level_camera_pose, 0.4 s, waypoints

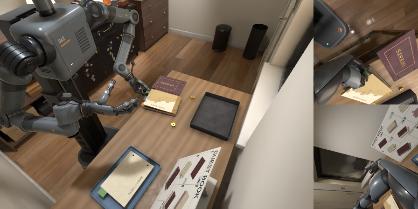R -147 449 484, 65 -21 73, 74 38 -55, 96, tips 17 -13 122, 29 106 123, 6 107 125, -18 107 121. L -89 760 836, 91 19 -36, 18 -98 -5, 0, tips 17 -52 119, 25 -66 124, 6 -67 123, -13 -41 60. Camera 812, -4 73 68, 100 5 0
R463612371565479573574538445096t500500500i500500500m500500500r500500500 L478690459591519464518402495000t500500500i500500500m500500500r500500500

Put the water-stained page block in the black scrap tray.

L478690459592512464512401497000t506473482i498519493m500516493r500499497
